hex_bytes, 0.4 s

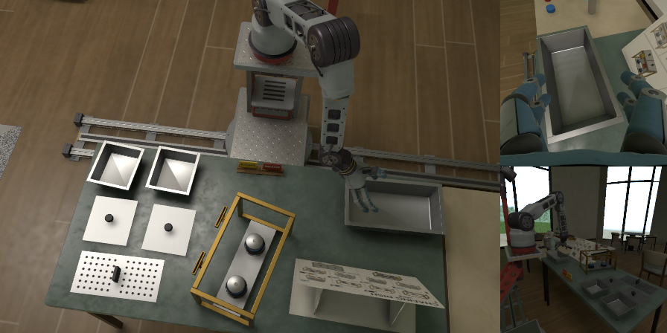R 413 1415 628, 67 70 -25, -34 0 -94, 112, tips 18 -64 147, 18 64 147, -18 64 147, -18 -64 147. Base. Camera 1607, 0 89 46, 100 0 0

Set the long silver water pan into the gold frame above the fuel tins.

8586EAB7B9BE8C56841BC800800800800800800800800800800800800800800800
